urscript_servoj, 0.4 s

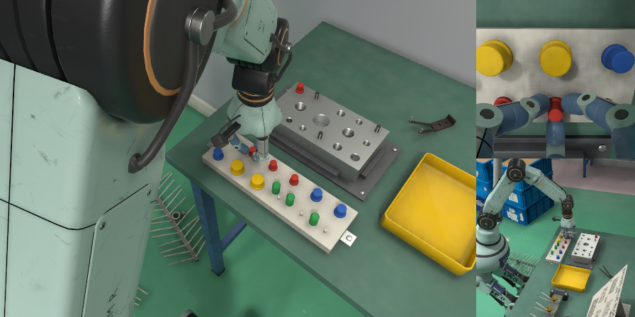R joints -19 18 107 -5 45 -39, 421 148 29, 0 1 -100, 49 87 0, 14, tips 0 -15 147, 13 7 147, -14 8 146. Torso joints 149. Base. Camera 95 -108 591, 42 39 -82, 65 -76 -2
servoj([-0.3267, 0.3103, 1.8649, -0.0808, 0.7793, -0.6788])
rq_move(229)
set_thumb([0.000, -0.015, 0.147])
set_index([0.013, 0.007, 0.147])
set_middle([-0.014, 0.008, 0.146])
set_torso([0.149])
set_base([0.000, 0.000, 0.0000])

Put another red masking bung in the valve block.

rq_move(255)
set_thumb([0.000, -0.011, 0.145])
set_index([0.009, 0.005, 0.144])
set_middle([-0.009, 0.005, 0.145])
